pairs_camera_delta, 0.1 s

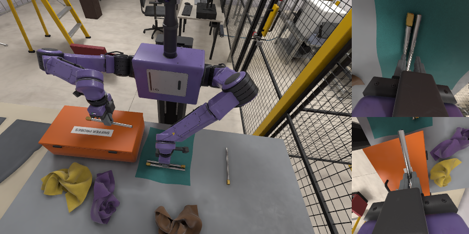R -285 18 681, -5 63 78, -15 77 -62, 11. L -50 227 810, -5 62 79, 14 -77 62, 25. Base. Camera 1657, 4 -62 -78

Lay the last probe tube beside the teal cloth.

R: position x=+5 y=+1 z=+0 grip=-11 | L: position x=+5 y=-14 z=-19 rotation rx=-0.1 ry=+0.4 rz=+0.4 grip=+2 | base forward=+0 left=+0 turn_left=+0.0
